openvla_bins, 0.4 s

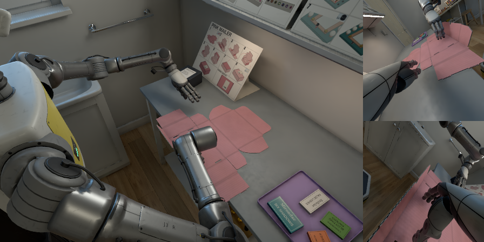R 54 138 988, 23 64 73, -51 -56 65, 90, tips 10 -2 134, 25 105 136, 7 105 136, -11 105 131. L -2 -129 1255, 14 75 65, -69 -40 61, 40, tips 30 -105 101, 29 -155 105, 4 -166 110, -19 -157 105. Base. Camera 1637, -7 -70 -71

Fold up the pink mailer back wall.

128 132 132 132 133 125 223 128 128 128 128 128 128 128 128 128 128 128 128 132 136 135 128 130 128 96 128 128 128 128 128 128 128 128 128 128 128 128 128 128 128
